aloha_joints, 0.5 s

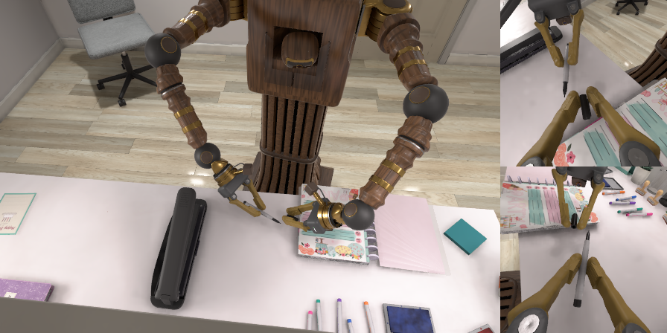R joints 92 18 44 79 37 -15 55, 553 8 58, 24 77 -59, 95 -31 -1, 8. L joints 87 24 51 56 -7 -57 70, 548 101 59, -14 -76 -64, -98 18 0, 12. Torso joints 378. Camera 1020 149 851, -60 -21 -78, -31 95 -2
[1.516, 0.416, 0.897, 0.985, -0.117, -0.991, 1.218, 0.12, 1.614, 0.310, 0.775, 1.378, 0.654, -0.263, 0.955, 0.08, 0.378]

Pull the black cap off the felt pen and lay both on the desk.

[1.412, 0.362, 0.915, 0.924, -0.091, -0.953, 1.158, 0.00, 1.465, 0.335, 0.888, 1.328, 0.668, -0.151, 0.863, 0.00, 0.378]
